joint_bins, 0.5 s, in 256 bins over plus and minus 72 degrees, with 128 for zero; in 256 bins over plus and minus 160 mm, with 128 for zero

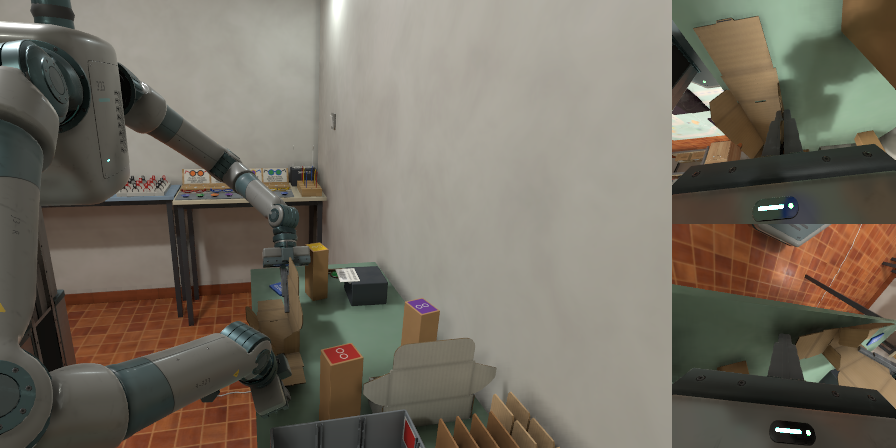R joints 12 55 -54 113 52 -38 38, 439 -198 22, 28 51 -81, -19 86 47, 0. L joints 45 44 -82 103 74 -46 -37, 486 110 45, 0 -57 -82, 100 2 -2, 2. Torso joints 885. Base. Camera 381 -886 619, 21 93 -31, 98 -21 3

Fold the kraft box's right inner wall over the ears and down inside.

131 126 131 139 123 115 139 1 130 125 126 130 119 121 139 0 128 128 128 128
